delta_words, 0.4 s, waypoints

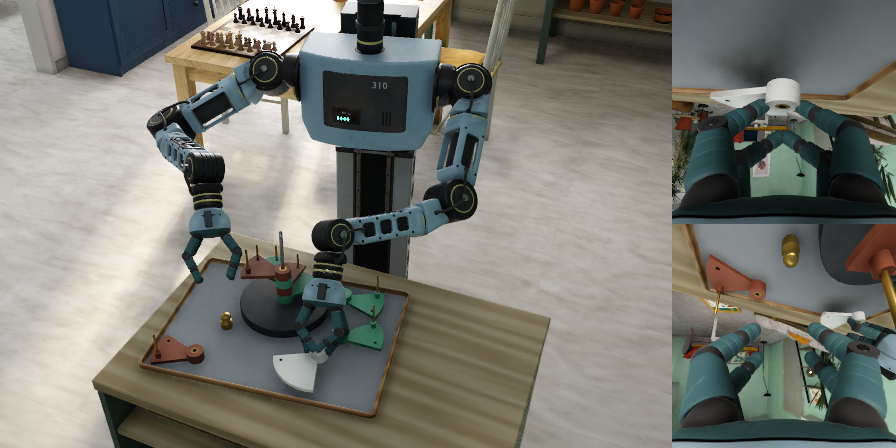R -253 934 1102, 11 71 -70, 99 0 15, 48, tips 19 -32 131, 19 32 131, -19 32 131, -19 -32 131. L -44 1010 972, -14 71 -69, 98 0 -19, 25, tips 18 19 129, 19 -22 130, -19 -5 125, -19 4 125. Base. Camera 1889, -1 59 81, 100 1 0

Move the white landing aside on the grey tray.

R right 0 open 1t500499500i500500500m500499500r500501500 L right 18 down 30 near 2 ccw 8 close 14t501468483i500547469m500528479r500473479 B500500500
